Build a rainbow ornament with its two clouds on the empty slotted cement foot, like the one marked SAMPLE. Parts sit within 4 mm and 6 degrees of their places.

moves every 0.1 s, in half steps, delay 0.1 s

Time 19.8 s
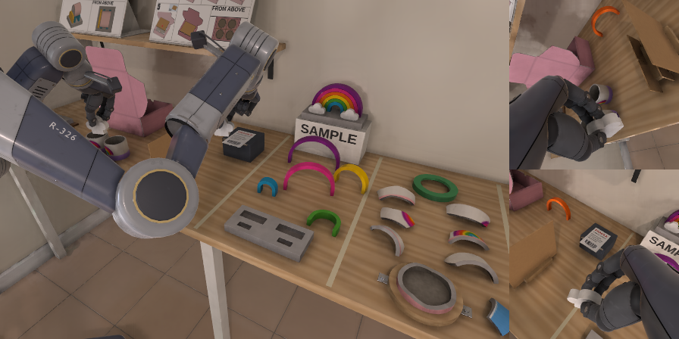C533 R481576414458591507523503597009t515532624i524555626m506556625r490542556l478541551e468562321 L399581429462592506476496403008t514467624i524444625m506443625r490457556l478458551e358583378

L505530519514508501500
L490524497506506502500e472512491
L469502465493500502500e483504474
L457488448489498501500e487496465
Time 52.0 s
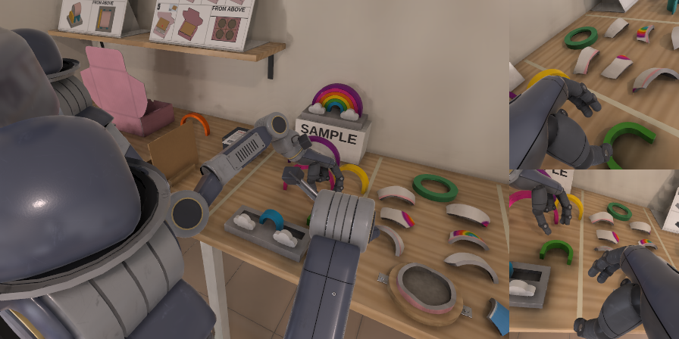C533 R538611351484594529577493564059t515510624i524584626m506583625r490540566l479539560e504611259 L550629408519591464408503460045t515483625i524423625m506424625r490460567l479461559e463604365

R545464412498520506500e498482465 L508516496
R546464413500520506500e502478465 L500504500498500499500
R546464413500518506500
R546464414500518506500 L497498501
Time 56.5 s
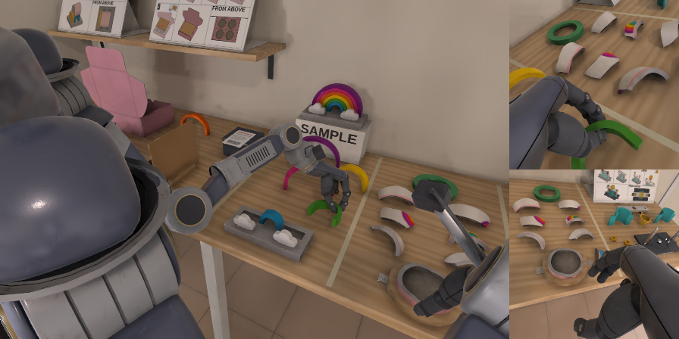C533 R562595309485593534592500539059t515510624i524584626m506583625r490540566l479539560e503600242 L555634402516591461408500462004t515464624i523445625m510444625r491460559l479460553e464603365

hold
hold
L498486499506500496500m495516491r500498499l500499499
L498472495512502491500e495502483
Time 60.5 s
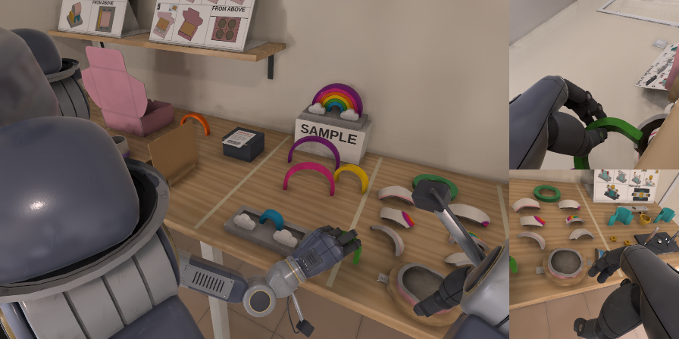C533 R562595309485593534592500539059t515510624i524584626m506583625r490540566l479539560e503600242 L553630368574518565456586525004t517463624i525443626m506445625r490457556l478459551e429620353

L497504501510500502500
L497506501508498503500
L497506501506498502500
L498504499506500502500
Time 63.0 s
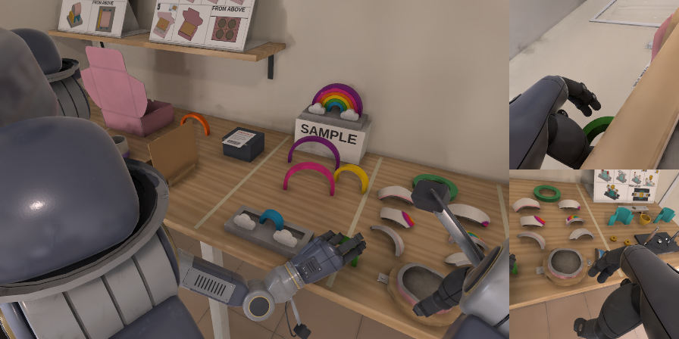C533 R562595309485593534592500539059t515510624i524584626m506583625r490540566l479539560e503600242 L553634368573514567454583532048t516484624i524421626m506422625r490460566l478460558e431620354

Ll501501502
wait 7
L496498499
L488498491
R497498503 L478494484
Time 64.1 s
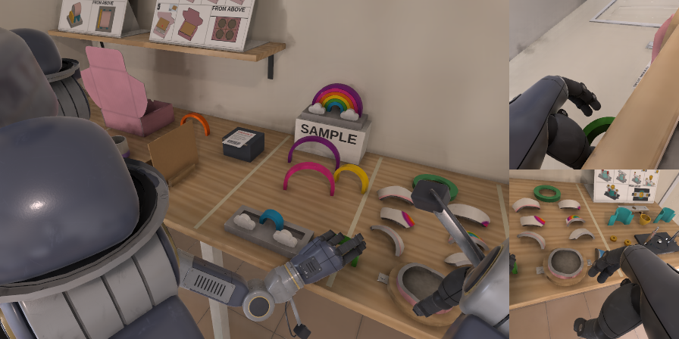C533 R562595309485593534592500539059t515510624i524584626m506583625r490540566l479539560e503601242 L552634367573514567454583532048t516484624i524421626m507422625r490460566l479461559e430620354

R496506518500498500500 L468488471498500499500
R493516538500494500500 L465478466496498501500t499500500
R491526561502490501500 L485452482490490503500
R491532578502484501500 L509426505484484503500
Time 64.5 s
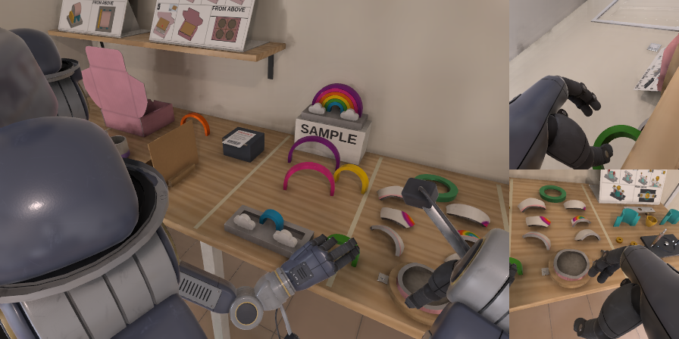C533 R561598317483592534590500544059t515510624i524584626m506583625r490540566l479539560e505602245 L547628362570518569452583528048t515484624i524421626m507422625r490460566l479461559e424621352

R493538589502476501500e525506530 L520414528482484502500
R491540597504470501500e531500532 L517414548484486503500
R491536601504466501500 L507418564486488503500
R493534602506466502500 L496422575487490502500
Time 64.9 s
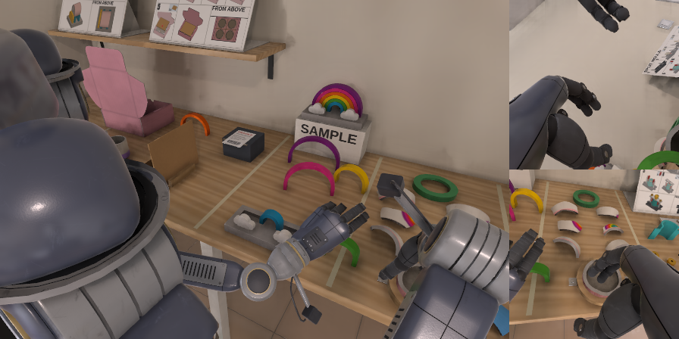C533 R559607338474592531578501563059t515510624i524584626m506583625r490540566l479539560e512603253 L551610371562529573448584511048t515484624i524421626m507422625r490460566l479461559e426618345

R496534600506466502500 L487430583489492502500
R496536600504466501500 L478438586488492504500
R495538592502468501500 L469444587488494504500
R496538577501474498500 L464448589489496502500
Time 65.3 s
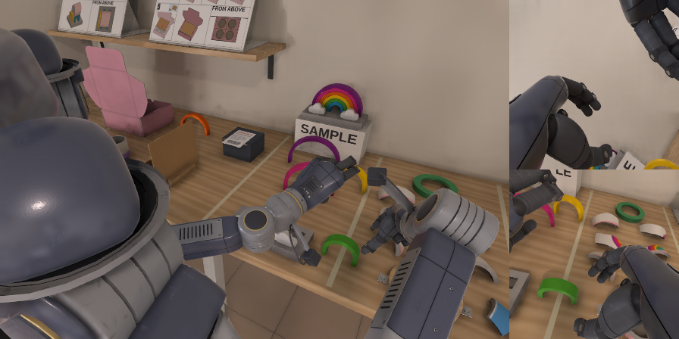C533 R558615357466590526561501579059t515510624i524584626m506583625r490540566l479539560e519601263 L547598388557537574445583501048t515484624i524421626m507422625r490460566l479461559e427616341

R491534554501482498500e518492534 L459452589489496502500
R489530530501488498500 L454456587488496504500
R491518512 L449460584488496504500
L445464582489498502500e593356425
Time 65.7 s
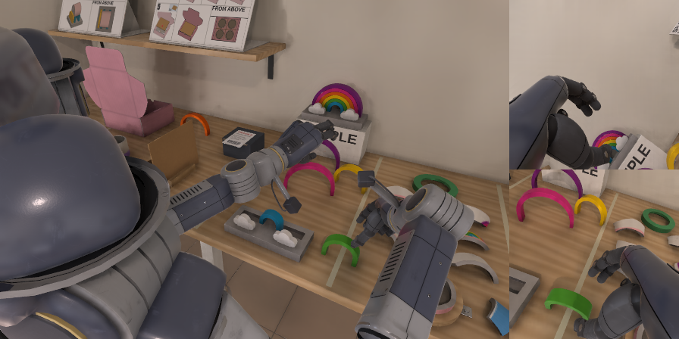C533 R557623367463590521550500586059t515510624i524584626m506583625r490540566l479539560e523600271 L537587410553546571442581491048t515484624i524421626m507422625r490460566l479461559e437596320

L441468581486498503500e598358463
L435474581483500505500e599368497
L427478578482500504500e591388524
R497498501 L420480573482500504500e582406542
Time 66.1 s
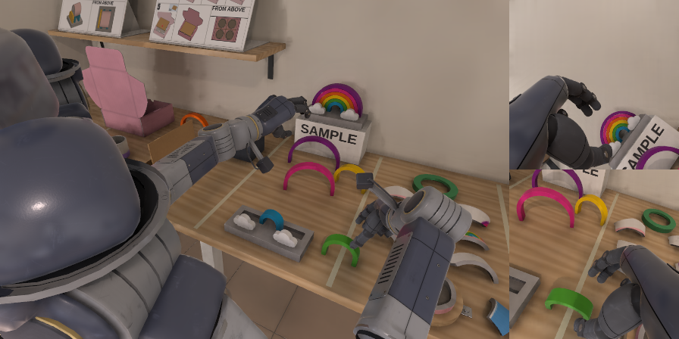C533 R557623367463590522551500586059t515510624i524584626m506583625r490540566l479539560e523600271 L522582428551556566440578481048t515484624i524421626m507422625r490460566l479461559e458567318

L415486565480502503500e577424558
L408492554480502503500e569440567
L402500541477502505500
L399508532475502504500
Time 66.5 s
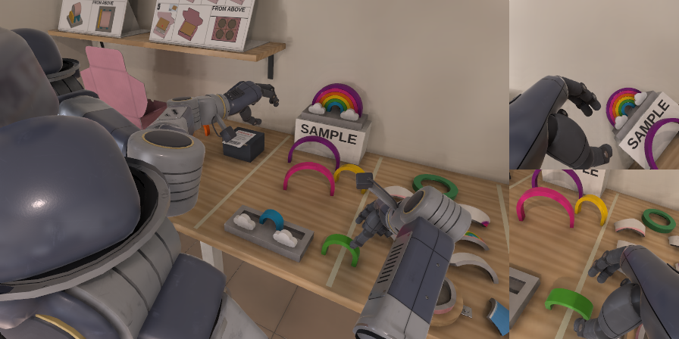C533 R557623367463590522551500586059t515510624i524584626m506583625r490540566l479539560e523600271 L505581439550565557438573471048t515484624i524421626m507422625r490460566l479461559e471556329

L396516516473502503500e550486590
L395524503473502503500e543500598
L399528491473502503500e535516604
L402530482473502503500e526528611
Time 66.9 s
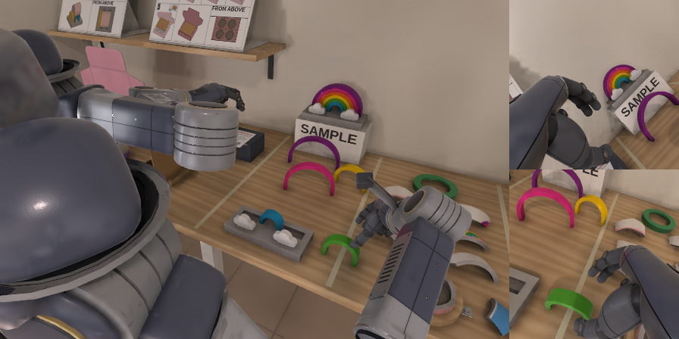C533 R557622367463590522551500586059t515510624i524584626m506583625r490540566l479539560e523600271 L479586440548578540436563456048t515484624i524421626m507422625r490460566l479461559e483554354

L424526481480504501500e518530598
L450520486487504502500e508526571
L461516490491502501500e504522554
L464514489491502501500e502518554
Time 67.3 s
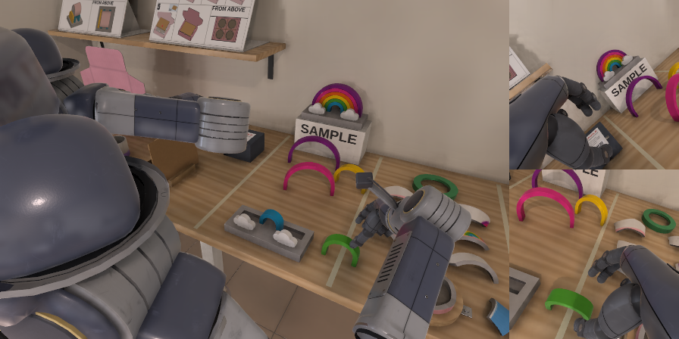C533 R557623367463591522551500586059t515510624i524584626m506583625r490540566l479539560e523600271 L467591436548582530434556450048t515484624i524421626m507422625r490460566l479461559e485559372

L461516490490500503500e502448582
L458518491490498503500e487358625
L464514489491502501500e454328645
L467510486491504501500e435374621
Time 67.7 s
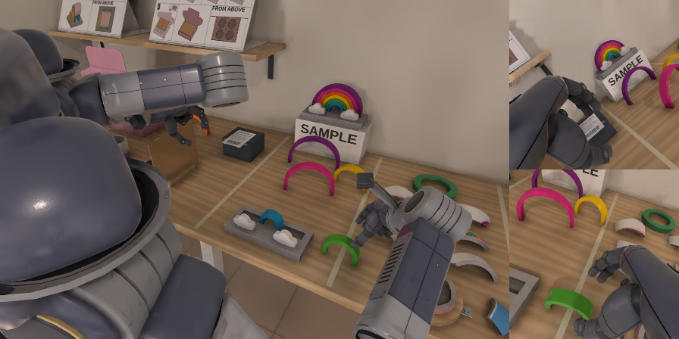C533 R557623367463590522551500586059t515510624i524584626m506583625r490540566l479539560e523600271 L459595433547585525435552446048t515484624i524421626m507422625r490460566l479461559e484545389

L465512485491504501500e435426598
L463516485491502501500e437456588
L457518483489502502500e426468586
L441524475484502503500e402482601
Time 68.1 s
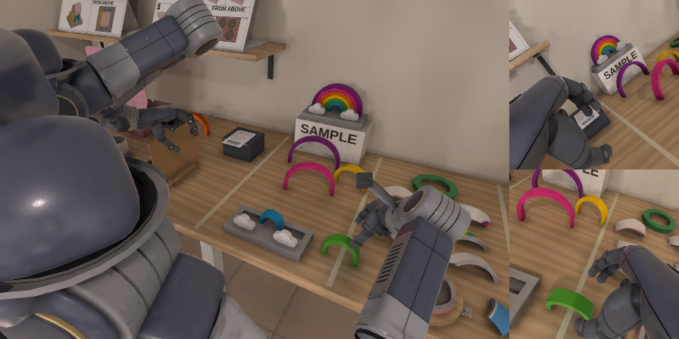C533 R557623367463590522551500586059t515510624i524584626m506583625r490540566l479539560e523600271 L452598430547586519434549443048t515484624i524421626m507422625r490460566l479461559e470526414

L426532469480502501500e382502609
L415536465478504501500e377522600
L412534462478504503500e381536576
L414530467480502503500e397536554
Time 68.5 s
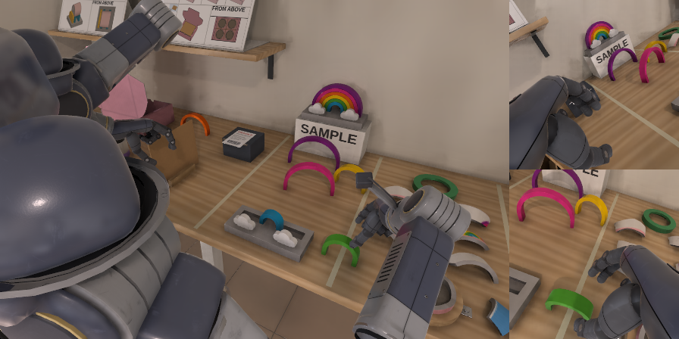C533 R557622368463591522551500586059t515510624i524584626m506583625r490540566l479539560e523600271 L433605421547588504432539438048t515484624i524421626m507422625r490460566l479461559e437529441

L420526473482502504500e418538534
L435518485486502503500e444522520
L453508496490500503500e465508509
L473502499
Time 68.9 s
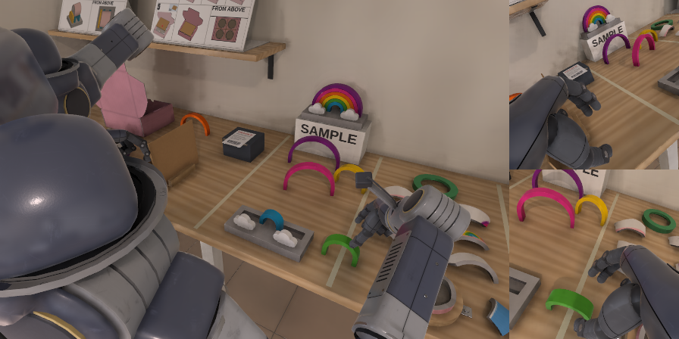C533 R557622368463591522551500586059t515510624i524584626m506583625r490540566l479539560e523600271 L419609418545589495431531434048t515484624i524421626m507422625r490460566l479461559e422534446

L490500498497500501500
hold
hold
hold
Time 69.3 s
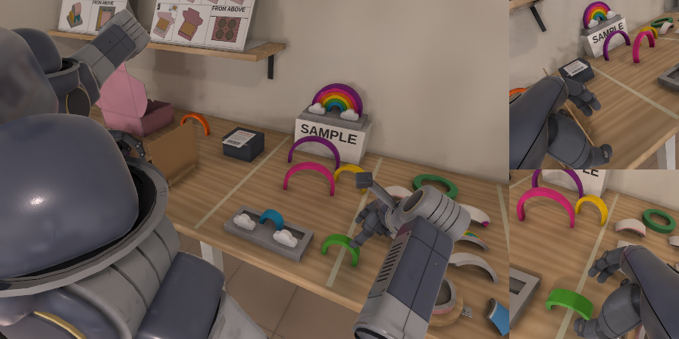C533 R557623368463591522551500586059t515510624i524584626m506583625r490540566l479539560e523600271 L418609418545589494431530434048t515484624i524421626m507422625r490460566l479461559e422535447

hold
R499498496 L499502497
hold
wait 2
R495512502t500508500i499493500m500493500
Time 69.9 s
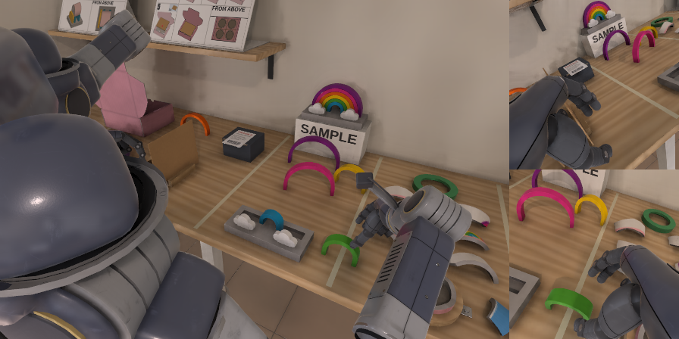C533 R557622367463591522551500586059t515510624i524584626m506583625r490540566l479539560e523600271 L418610418545589494431530434048t515484624i524421626m507422625r490460566l479461559e422535447

R492526505500498500500t500512500i499488500m500488500
R489532507t500512500i500488500m500488500
R487532508t500510500i500487500m500488500
R487528506t500510500i500487500m500488500
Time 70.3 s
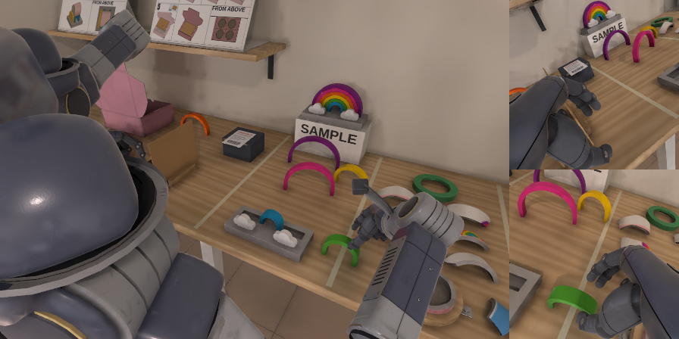C533 R555628369463590521550500587035t515521624i524572626m506571625r490540566l479539560e520603272 L418610418545589494431530434048t515484624i524421626m507422625r490460566l479461559e422535447

R490518503t500510500i500494500m500490500 L499498497
R496508501t500509500i500494500m500495500
Rt500505499i500495499m500498499
Rt501516494i498489496m500492496r500500498l500501498
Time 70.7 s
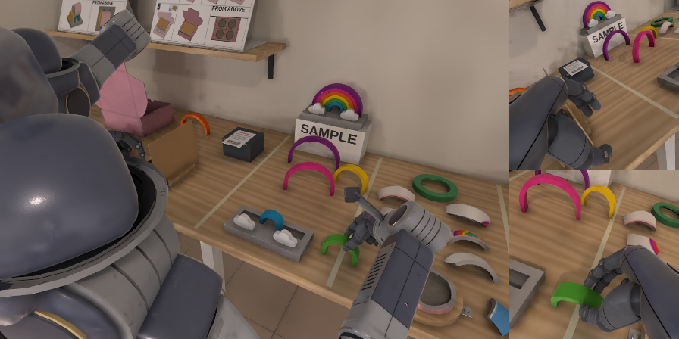C533 R554632370463591521550500587021t515528625i524563626m506563626r490540566l479539560e519604272 L418609418545589494431530434048t515484624i524421626m507422625r490460566l479461559e422535447

Rt503526489i497485494m499487493r500500497l501500497
Rl501500497
Rt503528489i498485494m499487494r500500497l501501497
R499500497t503529489r500500497l501500497
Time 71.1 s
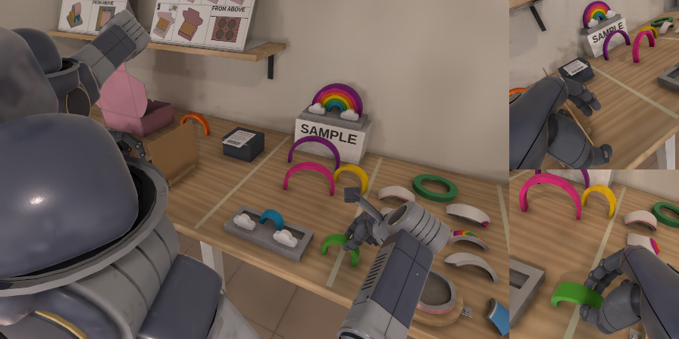C533 R554632370463591521550500587018t515529624i523562625m505562624r490540563l479539556e519604272 L418609418545589494431530434048t515484624i524421626m507422625r490460566l479461559e422535447

Rl500500498
Rr500500497l500500498
hold
R499492497r500501497l500501498
R499482497
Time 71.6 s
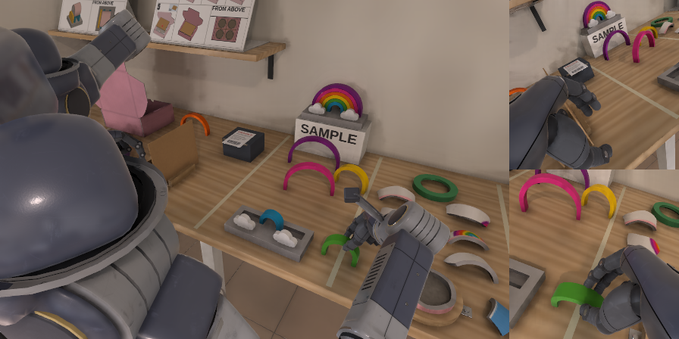C533 R554632370463591521550500587018t515529624i524562625m505562624r491540559l479540554e519604272 L418609418545589494431530434048t515484624i524421626m507422625r490460566l479461559e422535447

R498470499
R498464499r499501499l500501499
R498466499e516484497
R498472499
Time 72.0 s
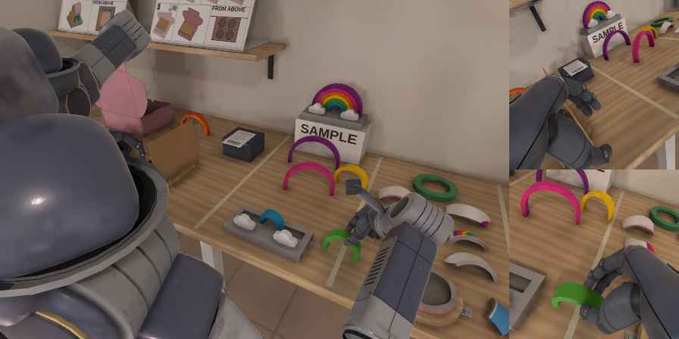C533 R554626370463591521550500587018t515529624i524562625m505562624r490541557l478541552e522602272 L418609418545589494431530434048t515484624i524421626m507422625r490460566l479461559e422535447

R499484497r500501499l500501499
hold
hold
R489486507497502501500
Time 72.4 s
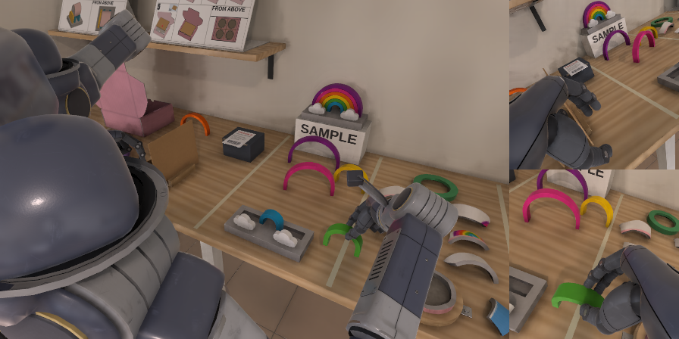C533 R554623370463591521550500587018t515529624i524562625m505562624r490542556l478542551e522601272 L418609418545589494431530434048t515484624i524421626m507422625r490460566l479461559e422535447

R477474517495504502500
R458472527495506502500
R444474537494506504500
R432472546495504509500
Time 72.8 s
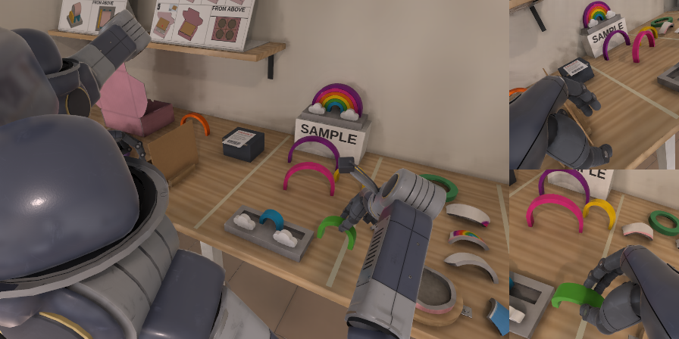C533 R547618374462591519553504585018t515529624i524562625m505562624r490542556l478542551e525599276 L418609418545589494431530434048t515484624i524421626m507422625r490460566l479461559e422535447

R427470550498502510500e518486538
R424470551498500510500e517484540
R422472551497498509500e515484548
R421482548493496508500e514482556
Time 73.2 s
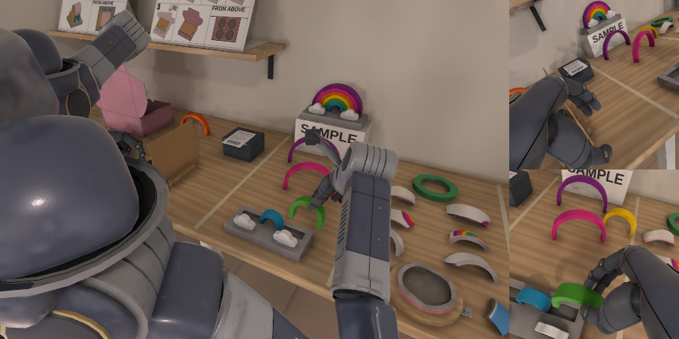C533 R533613384457588518554510584018t515529624i524562625m505562624r490542556l478542551e528597282 L418609418545589494431530434048t515484624i524421626m507422625r490460566l479461559e422535447

R424494545490494505500e513480558
R442518532490494503500
R464538517493498502500
R485540505496500501500
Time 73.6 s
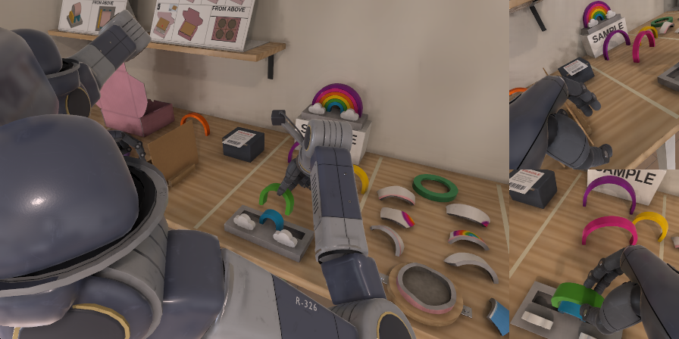C533 R517612394453588509550518585018t515529624i524562625m505562624r490542556l478542551e530594293 L418610418545589494431530434048t515484624i524421626m507422625r490460566l479461559e422535447

R496532499
R499516496
hold
hold
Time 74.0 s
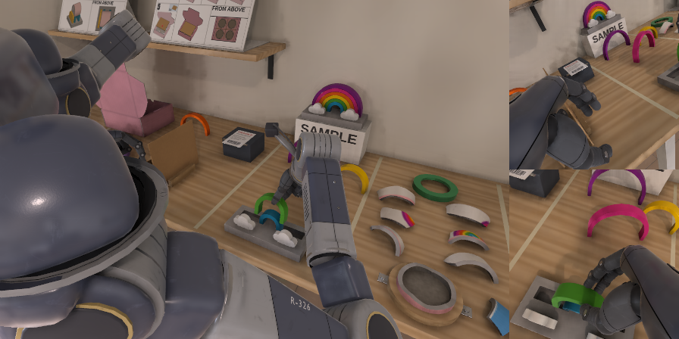C533 R515619395452588508550520584018t515529624i524562625m505562624r490542556l478542551e528596294 L418609418545589494431530434048t515484624i524421626m507422625r490460566l479461559e422535447

hold
R501508498
R501516498
R499520497
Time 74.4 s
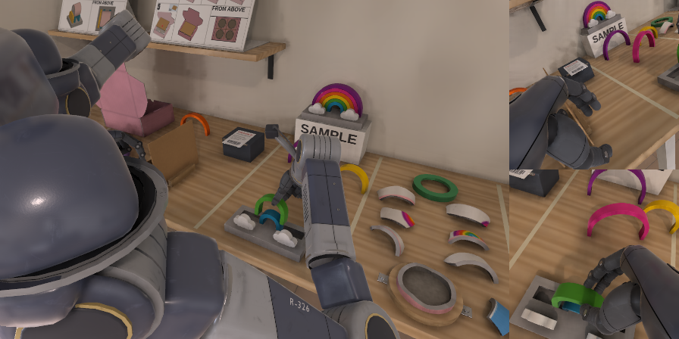C533 R515621395452588508550520584018t515529624i524562625m505562624r490542556l478542551e527597294 L418609418545589494431530434048t515484624i524421626m507422625r490460566l479461559e422535447

R499518497501500498500
R499514497
R499510497
R501508498
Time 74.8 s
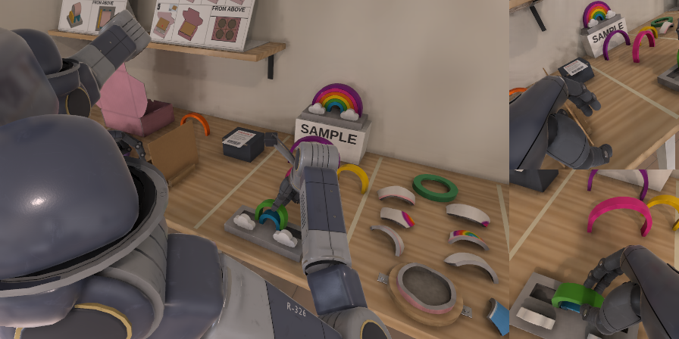C533 R515625395453588508550519585018t515529624i524562625m505562624r490542556l478542551e526599293 L418609418545589494431530434048t515484624i524421626m507422625r490460566l479461559e422535447

R501506498
R500502500
R501500503
R503500503
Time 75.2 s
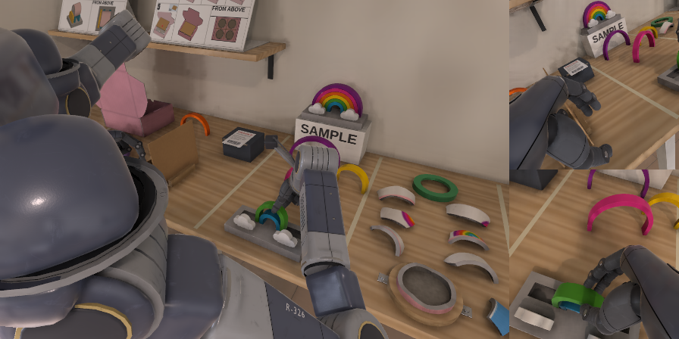C533 R515626395453588508550519584018t515529624i524562625m505562624r490542556l478542551e525599293 L418609418545589494431530434048t515484624i524421626m507422625r490460566l479461559e422535447

R502500501503500499500
R496502492511500493500
R493506485519500490500e480526461
R492508482521500488500
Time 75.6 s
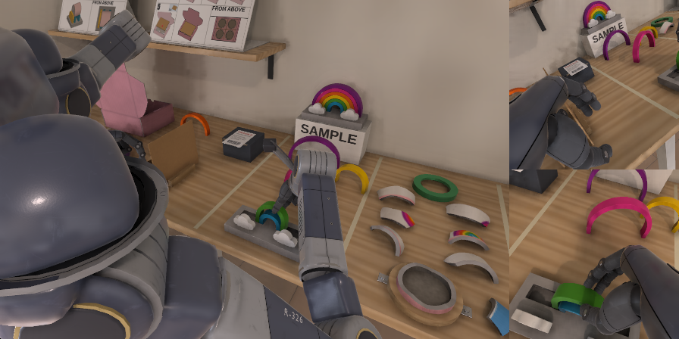C533 R515627395457589514551511586018t515529624i524562625m505562624r490542556l478542551e523602289 L418610418545589494431530434048t515484624i524421626m507422625r490460566l479461559e422535447

R491506484519500488500
R493506491511500493500
R497504497
hold
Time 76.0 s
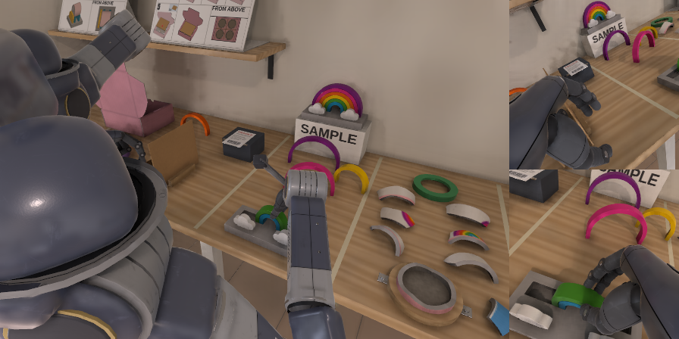C533 R514629393462590522551500586018t515529624i524562625m505562624r490542556l478542551e518607284 L418609418545589494431530434048t515484624i524421626m507422625r490460566l479461559e422535447

hold
R499500497
hold
Rt502523492i498488496m500491496 L501500496t500504500i500496500m500496500
Rt501508498i499496499m500497499 L517508489500496500500t500505500i500495500m500495500
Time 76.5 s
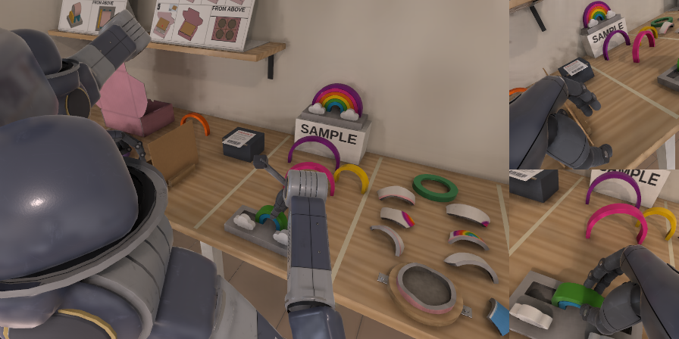C533 R514629393462590522551501586018t515529624i524562625m505562624r490542556l478542551e518607284 L418609418545589494431530434048t515485624i524421626m507422625r490460566l479461559e422535447

Rt500499500i500501500m500501500 L536516483498492499500e504496499
Rt500498500i500502500m500502500 L558520481499492497500e503484497
Rt500497500i500503500m500503500 L573518482499492497500e515486493
Rt500496500i500504500m500504500 L573512486499494497500e535488491
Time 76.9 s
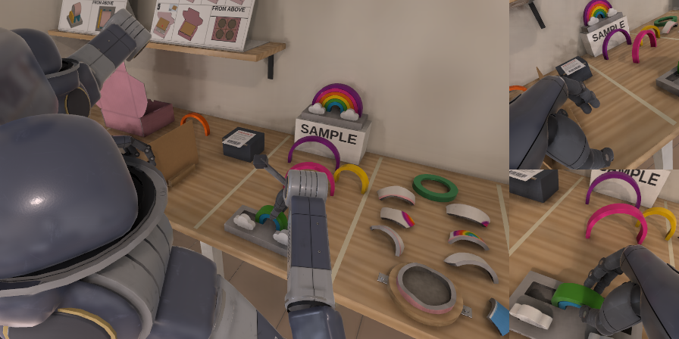C533 R514629393462590522551501586023t515526624i523564625m505564625r490542556l478542551e518607284 L428613415546589496435530430057t515489624i524417626m507417625r490460566l479461559e424534446

Rt500489500i500513500m500512500r500500503l501498502 L566506494499496497500e557494484
R501498498t500485500i500518500m500517501r500499504l500499503 L564504500499498496500e611518470
R504490495t500488500r500500505l500499504 L568500505499502496500e660528434
R507480492m501508500r500500504l500499503 L573494509501506496500e668510401
